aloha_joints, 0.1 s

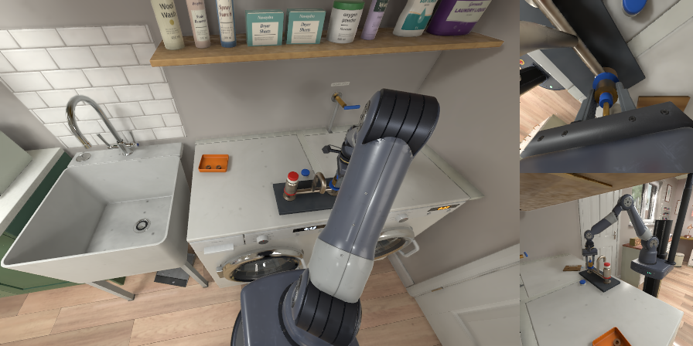R joints 33 44 80 0 55 -102, 474 -267 96, 0 0 -100, 93 -37 0, 37. Torso joints 548. Camera 19 139 722, 66 -11 -75, -17 -99 0
[0.575, 0.774, 1.401, 0.003, 0.968, -1.773, 0.33, 0.548]

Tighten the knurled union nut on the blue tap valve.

[0.573, 0.772, 1.402, 0.003, 0.969, -1.737, 0.24, 0.548]
